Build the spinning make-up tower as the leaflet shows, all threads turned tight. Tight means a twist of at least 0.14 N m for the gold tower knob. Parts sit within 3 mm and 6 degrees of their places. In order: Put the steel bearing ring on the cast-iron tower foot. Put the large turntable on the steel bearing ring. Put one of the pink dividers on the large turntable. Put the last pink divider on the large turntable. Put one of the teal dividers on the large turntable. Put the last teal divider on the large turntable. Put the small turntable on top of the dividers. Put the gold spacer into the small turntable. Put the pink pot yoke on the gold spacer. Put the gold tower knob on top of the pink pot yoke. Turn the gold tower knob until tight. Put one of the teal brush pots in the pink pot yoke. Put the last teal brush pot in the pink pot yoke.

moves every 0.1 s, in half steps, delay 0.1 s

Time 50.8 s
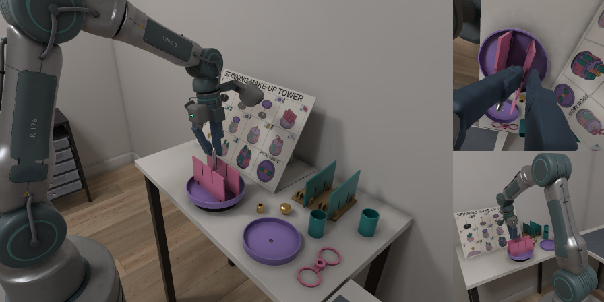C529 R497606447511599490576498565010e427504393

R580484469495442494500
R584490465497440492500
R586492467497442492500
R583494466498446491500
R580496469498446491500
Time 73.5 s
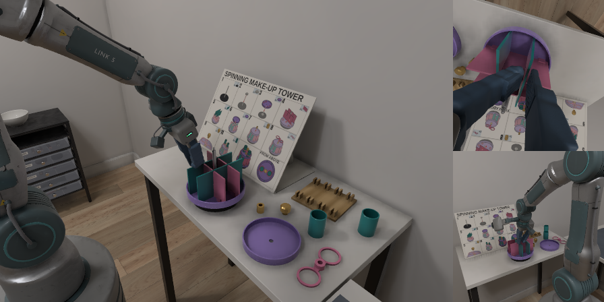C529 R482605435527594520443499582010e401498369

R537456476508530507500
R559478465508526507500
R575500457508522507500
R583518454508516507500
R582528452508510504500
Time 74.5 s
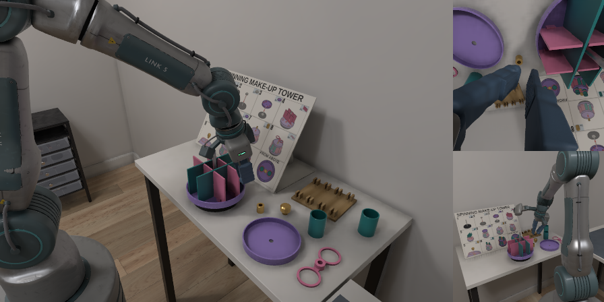C529 R516607416523594525472482594014e422500375

R550568469507518502500
R529562482507518502500
R514548492506514501500
R502524499502508499500
hold
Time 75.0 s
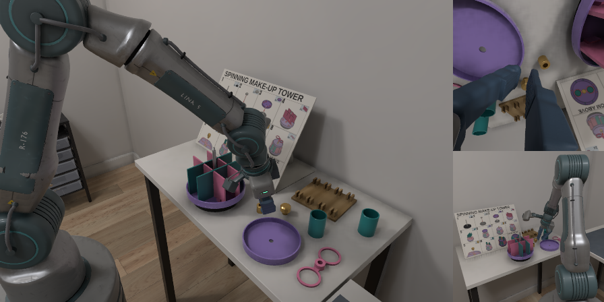C529 R528624409523593528486474596014e439505376

hold
hold
hold
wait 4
R497518502
R495538504
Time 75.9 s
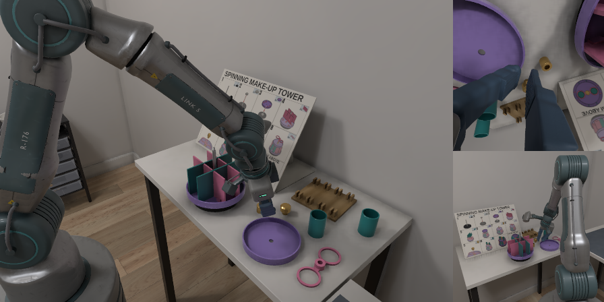C529 R528625409524593528487475596014e439505376

R496542501
R498532497502500499500
R498524497
R498518497
R499510498
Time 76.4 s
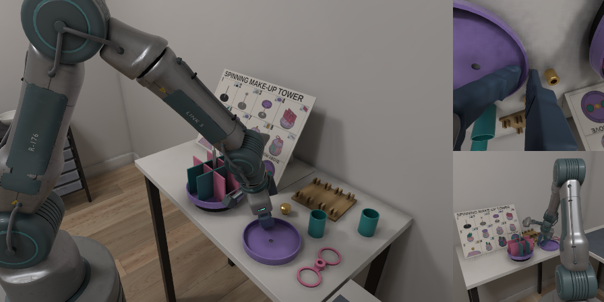C529 R528635409524593529487474596014e445508378

R497506500500500500487
hold
hold
hold
hold
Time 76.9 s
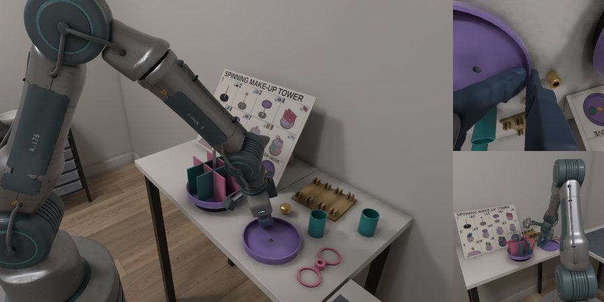C529 R528636409524593528487474596002e446508378

hold
R497500500497500500500
R497488500492500499500
R496476498483500498500
R498460497475500497500
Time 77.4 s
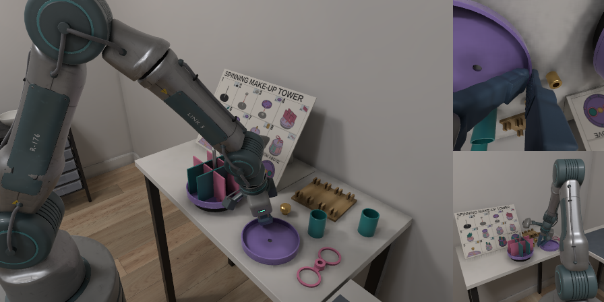C529 R528635409524593526487477596002e445508378

R498452497471500495500
R499458496475500497500
R500468497480500497500
R500484497
hold
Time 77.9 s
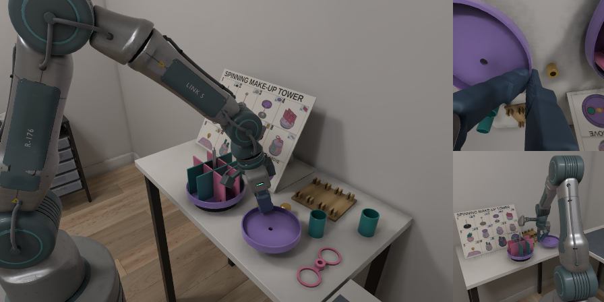C529 R528626408527596505486499599002e438505381

hold
R497496500
R496492501
R492472506499496498500
R484448515499490498500
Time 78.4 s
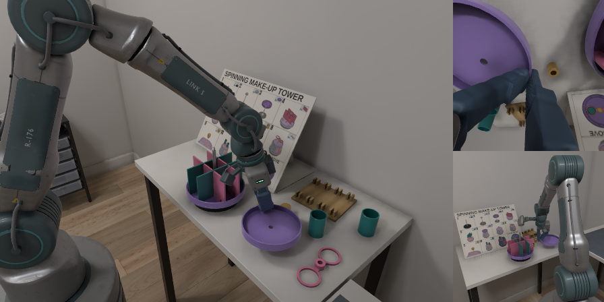C529 R528625408527596504486499599002e438505381

R471430528500486500500
R459424539501484502500
R449424549501482502500
R448428553501482502500
R446432554501482502500
